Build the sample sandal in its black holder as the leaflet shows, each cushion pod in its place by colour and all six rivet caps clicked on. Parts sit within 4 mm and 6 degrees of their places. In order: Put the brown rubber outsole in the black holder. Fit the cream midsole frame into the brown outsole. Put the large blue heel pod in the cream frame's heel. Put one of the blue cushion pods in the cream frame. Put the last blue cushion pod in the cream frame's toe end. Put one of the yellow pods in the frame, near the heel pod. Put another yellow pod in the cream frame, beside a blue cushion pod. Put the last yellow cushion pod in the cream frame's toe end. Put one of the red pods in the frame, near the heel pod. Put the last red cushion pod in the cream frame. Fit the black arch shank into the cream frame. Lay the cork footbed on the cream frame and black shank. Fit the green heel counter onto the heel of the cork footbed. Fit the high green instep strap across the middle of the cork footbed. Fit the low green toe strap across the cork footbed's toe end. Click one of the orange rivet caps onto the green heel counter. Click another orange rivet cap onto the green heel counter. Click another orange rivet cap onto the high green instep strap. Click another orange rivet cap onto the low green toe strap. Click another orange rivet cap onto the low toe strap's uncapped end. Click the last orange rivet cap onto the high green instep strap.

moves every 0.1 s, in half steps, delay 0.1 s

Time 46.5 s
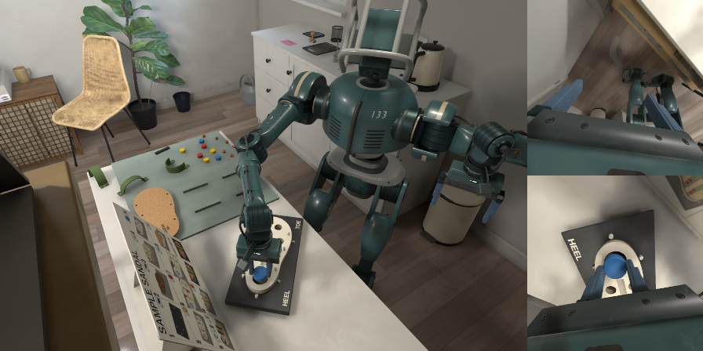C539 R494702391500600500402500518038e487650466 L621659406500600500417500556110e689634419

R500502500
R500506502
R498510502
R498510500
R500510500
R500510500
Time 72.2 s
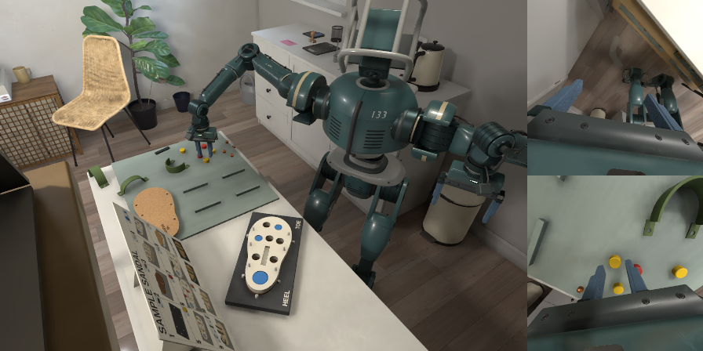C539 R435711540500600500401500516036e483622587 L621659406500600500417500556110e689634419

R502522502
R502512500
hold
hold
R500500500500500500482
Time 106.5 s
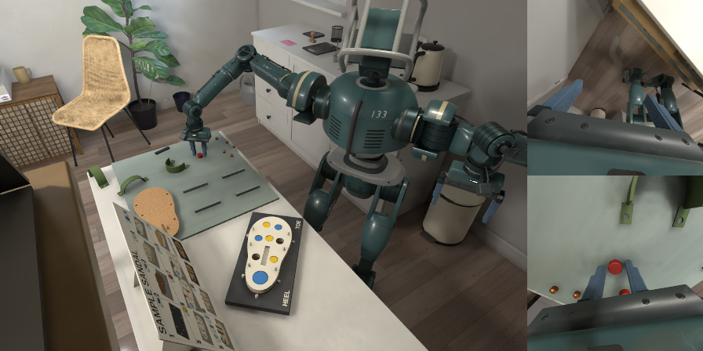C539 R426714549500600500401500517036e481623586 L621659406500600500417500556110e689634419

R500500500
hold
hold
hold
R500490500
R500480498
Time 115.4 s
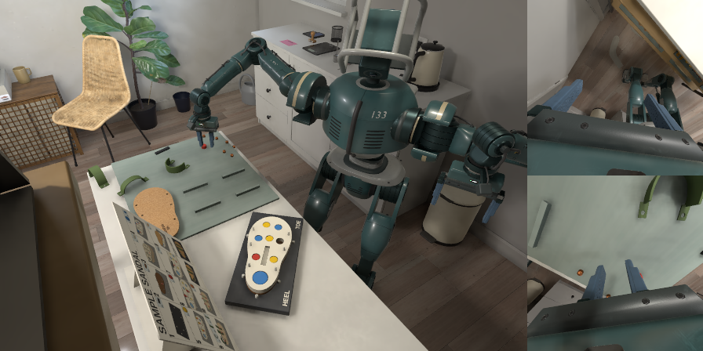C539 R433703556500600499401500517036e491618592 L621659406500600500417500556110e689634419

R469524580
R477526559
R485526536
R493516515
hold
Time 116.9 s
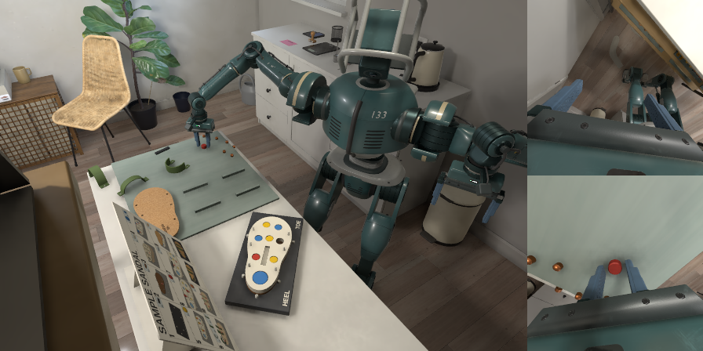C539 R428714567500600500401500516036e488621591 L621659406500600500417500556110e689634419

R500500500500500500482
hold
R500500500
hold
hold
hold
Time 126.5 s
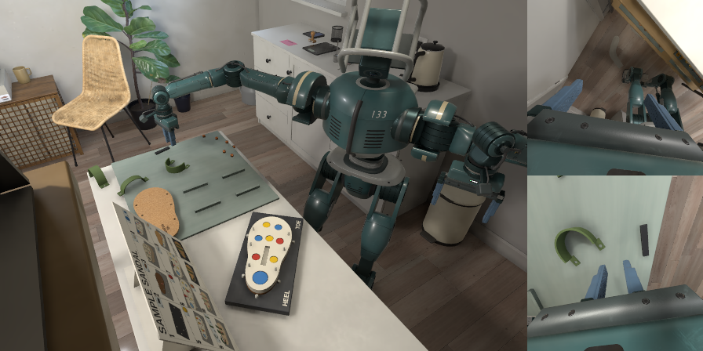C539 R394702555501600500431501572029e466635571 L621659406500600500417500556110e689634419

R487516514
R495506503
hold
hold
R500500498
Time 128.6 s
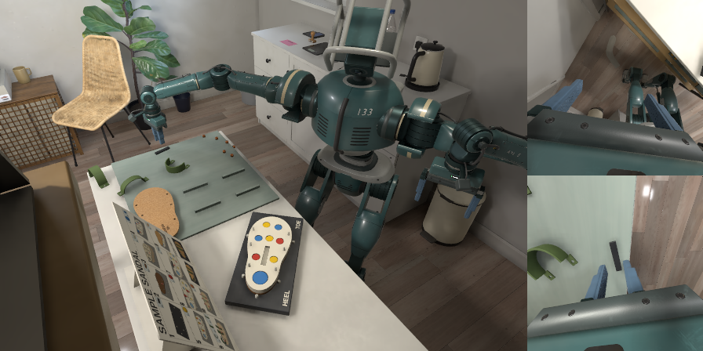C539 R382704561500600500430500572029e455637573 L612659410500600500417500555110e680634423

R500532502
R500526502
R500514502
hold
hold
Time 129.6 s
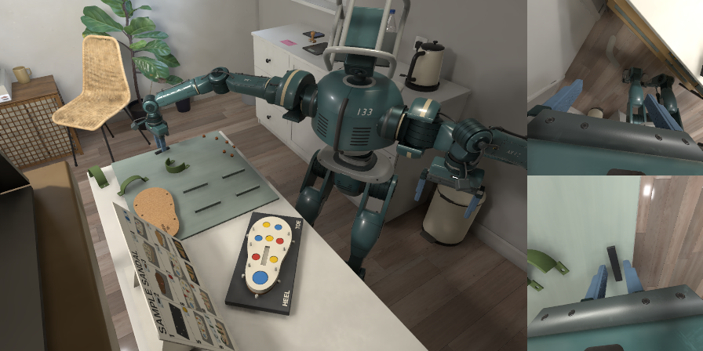C539 R382715561500600500430500572029e454639570 L612659410500600500417500555110e680634423

hold
hold
R500500500500500502479
hold
R500500500500500500500
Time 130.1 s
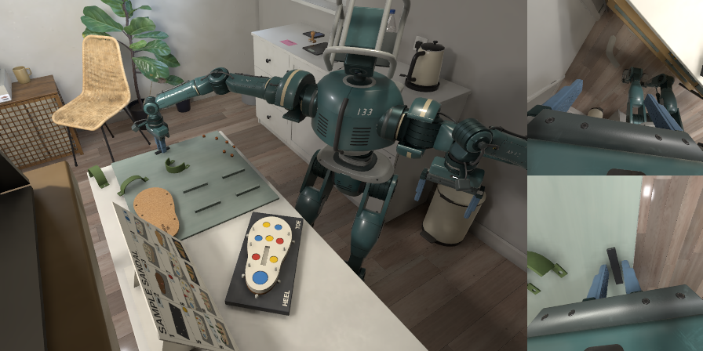C539 R382715561499600500430500572016e454639571 L612659410500600500417500555110e680634423

R500500500
hold
hold
R500500500500500500495
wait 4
R500480500
R503462496
R513454482
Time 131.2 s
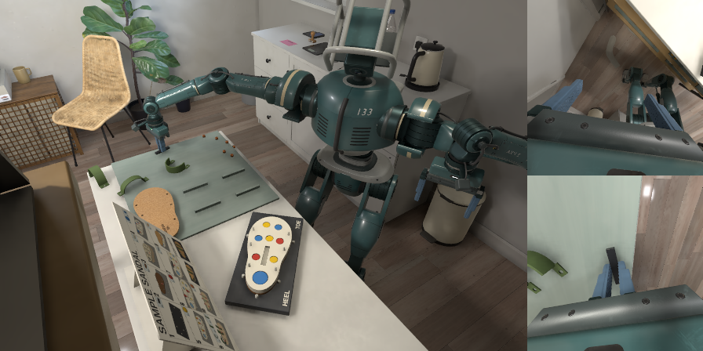C539 R382712561500600500430500572013e455638572 L612659410500600500417500555110e680634423

R527456464500498500500
R545460441
R559466423500496498500
R564474416500492498500
R564480414498492500500
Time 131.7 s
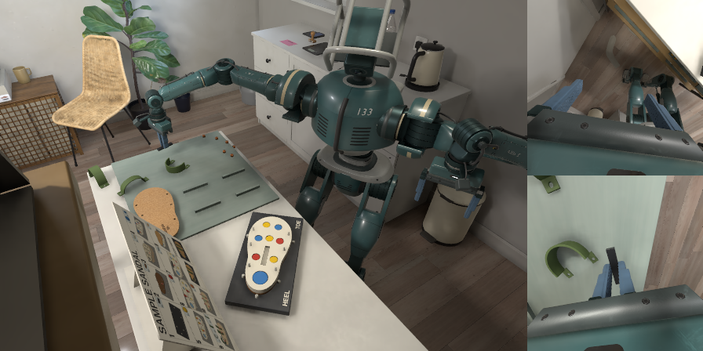C539 R394702546500600501428499570013e460631579 L612659410500600500417500555110e680634423

R567484412498490500500
R567484412500488498500
R567486410500488498500
R567490410498488498500
R567492412498488498500
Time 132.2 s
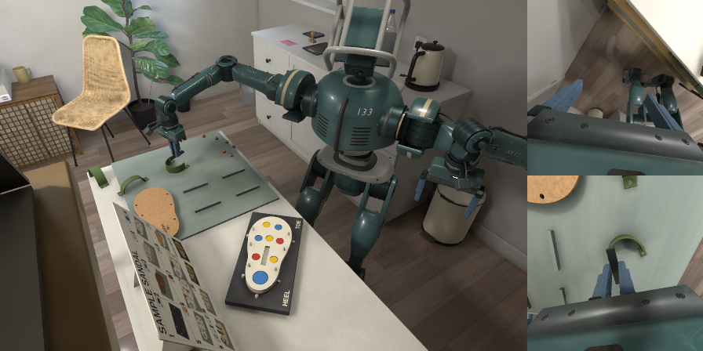C539 R412697522499600501422499562013e460631579 L612659410500600500417500555110e680634423

R565492410498488500500
R565492412500488500500
R567494412500486500500
R567494410500486500500
R567494410500488498500
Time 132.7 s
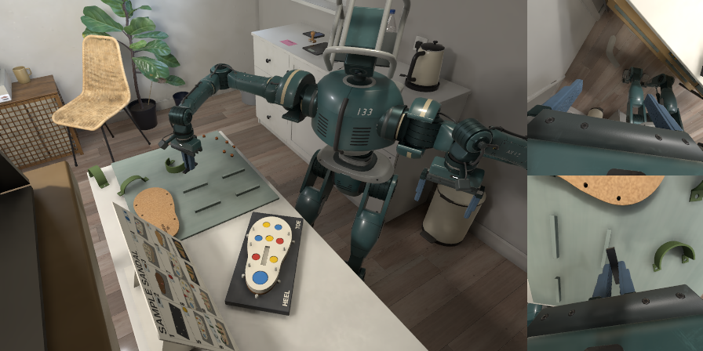C539 R430695498499600500415499552013e453638568 L612659410500600500417500555110e680634423

R567496412500488498500e470530432
R565498412500488500500
R565498412498488500500
R567500412498488500500
R567498412500486500500
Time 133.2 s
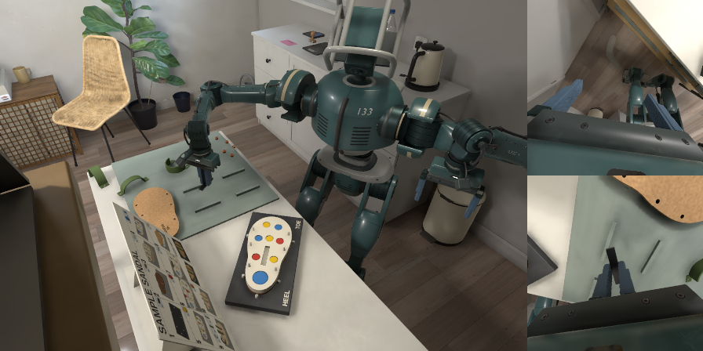C539 R449694474500600500409500542013e446647546 L612659410500600500417500555110e680634423

R567500410500486500500e492520399
R567502410500488500500
R567502412498488500500
R567502412498488500500
R567504412500488500500
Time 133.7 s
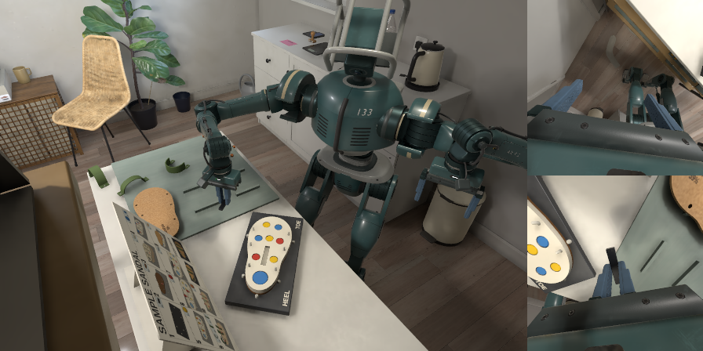C539 R468694449500600500405500530013e447653518 L612659410500600500417500555110e680634423

R567506410500488500500
R567508412498488500500
R566512414498490500500
R564514414498492500500
R562518418
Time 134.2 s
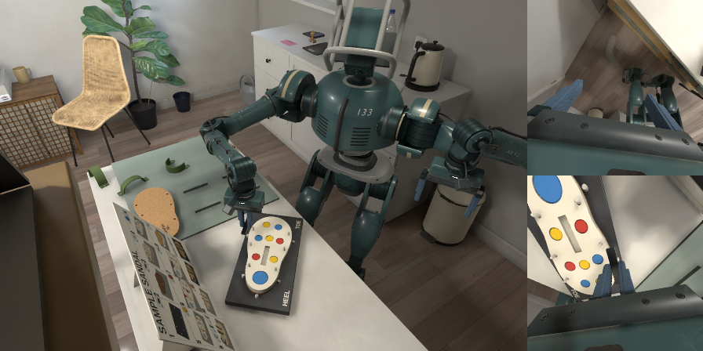C539 R486697425500600500402500520013e458655491 L612659410500600500417500555110e680634423

R556524427498498500500e551498432
R540528446498498500500
R522528467
R508520487
hold
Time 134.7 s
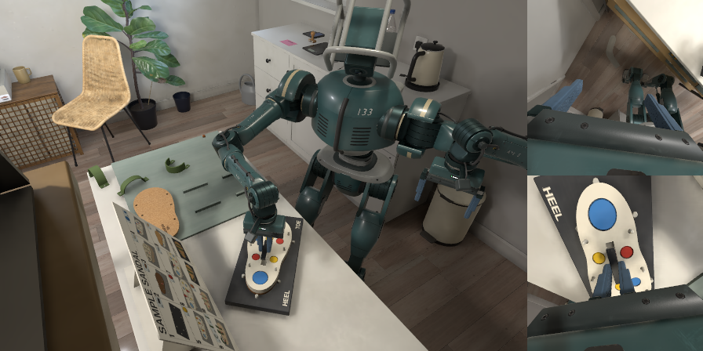C539 R498703410500600500402500518013e468656479 L612659410500600500417500555110e680634423

R498500500500500500500
hold
hold
hold
R498504498494500501500
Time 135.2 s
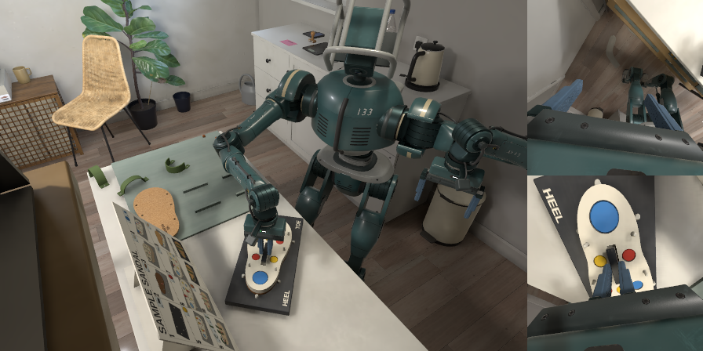C539 R497704410500600499402500518013e468656479 L612659410500600500417500555110e680634423

R499508496487500502500
R498510498490500500500
R498510498
R500510498
R502510500
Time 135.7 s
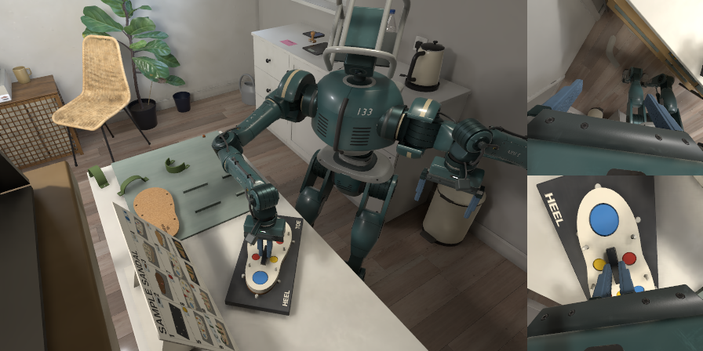C539 R497706409500600493402501518013e467658482 L612659410500600500417500555110e680634423

R501506504
R501502506
R501502506
hold
R500502500508500499500
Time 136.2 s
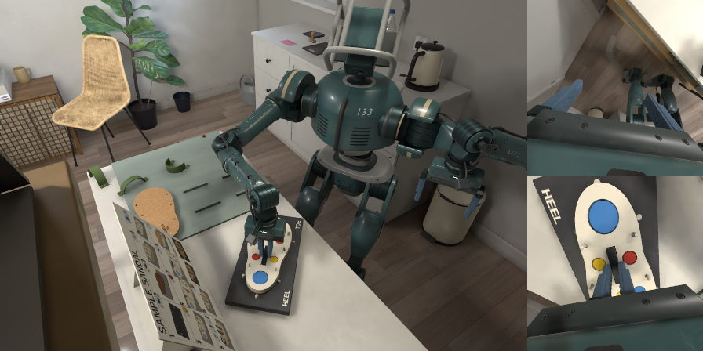C539 R497707410500600494402501518013e466659482 L612659410500600500417500555110e680634423

R500504500514500499510
R500502500511500498506
hold
hold
hold
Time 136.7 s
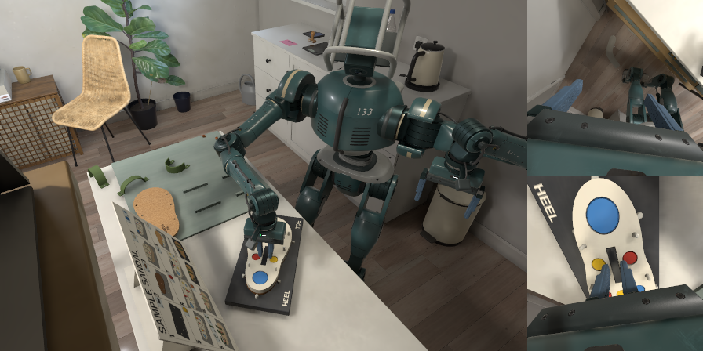C539 R497707410501600500402501518019e468658480 L612659410500600500417500555110e680634423

hold
R500486500
R498470502
R484460507
R469460515500498500500
R442464528500492500500
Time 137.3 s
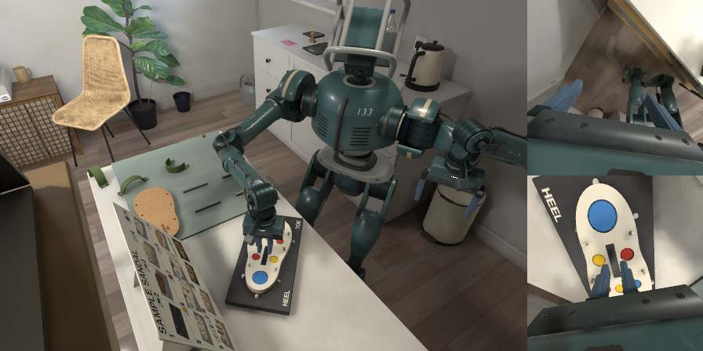C539 R495701412501600500402501518019e466655481 L612659410500600500417500555110e680634423

R420470540500486500540
R408478546500480500540
R404484548500476500540e456484561
R402490547500474500540e460482562
R402496549502474500540e467486561
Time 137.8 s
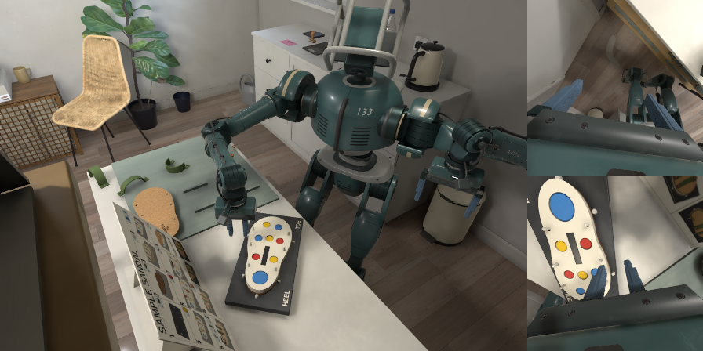C539 R472694423501600499400501501041e454651497 L612659410500600500417500555110e680634423

R402498549502474500540
R402498547500474502540
R402502547500472502540
R402506549500472500537
R404508550500474500500
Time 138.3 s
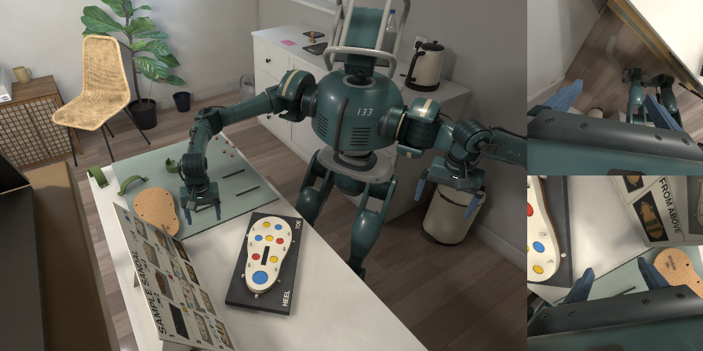C539 R442694438501600500404501473091e448649512 L612659410500600500417500555110e680634423

R404510550500474502500
R404514548500474502500
R404518546502476502500e494490519
R411524545502480502500
R420526540500486500500
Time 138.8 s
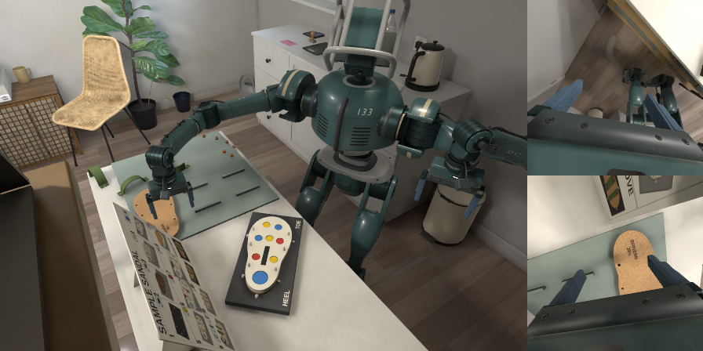C539 R415699451500600500412500452110e446647519 L612659410500600500417500555110e680634423

R442530528
R467530514500498502500
R487520506
hold
hold
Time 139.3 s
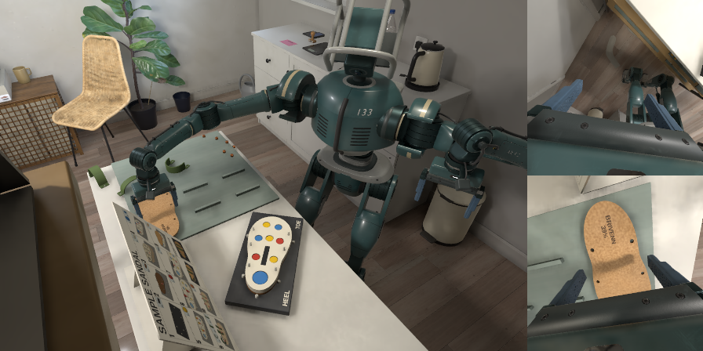C539 R407705455500600500414500449110e446649519 L612659410500600500417500555110e680634423

hold
hold
R500512500
R500526500
R500532498500498500500
R500532498
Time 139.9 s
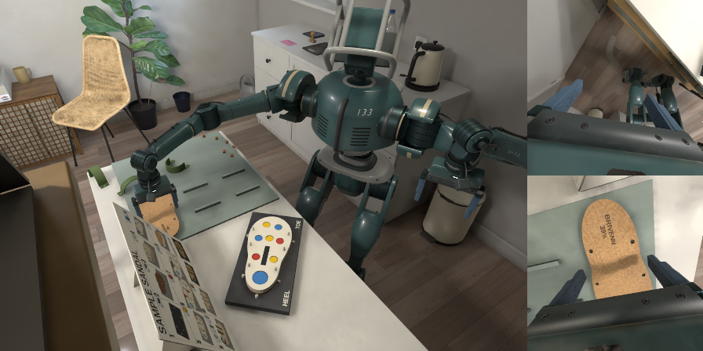C539 R407708455500600500414500449110e446651519 L612659410500600500417500555110e680634423

R500528500
R500520500
R500512500
hold
hold
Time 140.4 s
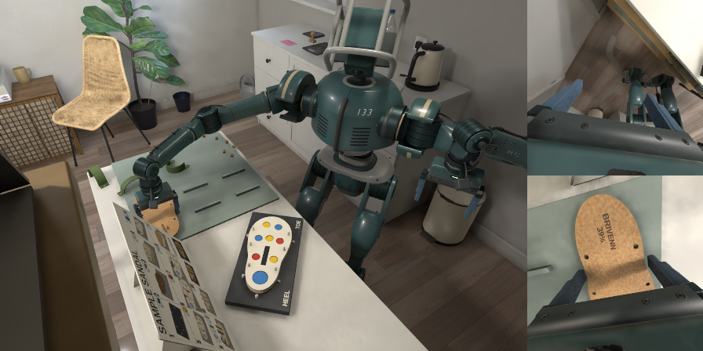C539 R407714455500600500414500448110e447653518 L612659410500600500417500555110e680634423

R500498500500500500476
hold
hold
hold
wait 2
R500490500
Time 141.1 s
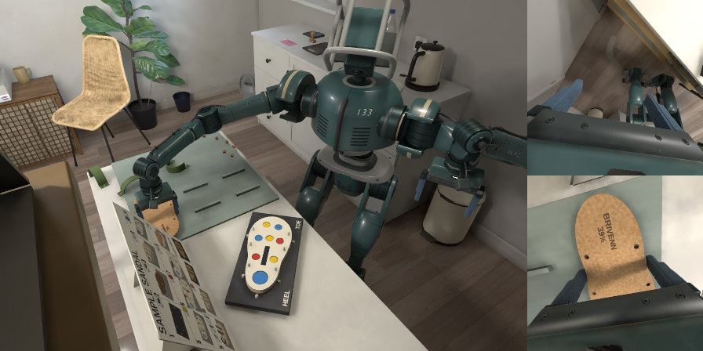C539 R407714455500600500414500448105e447653518 L612659410500600500417500555110e680634423

R504478501
R513466506500502500500
R528458513
R552450517500508500500
R575450514500514498500e493478550
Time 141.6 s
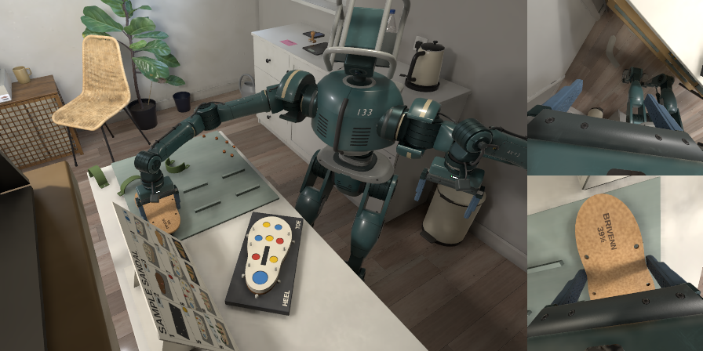C539 R413704457499600500413499451105e445650526 L612659410500600500417500555110e680634423

R589462494500518498500e497486528
R597474471500524498500
R598484455502526498500
R594490444502526498500
R591492437500526500500
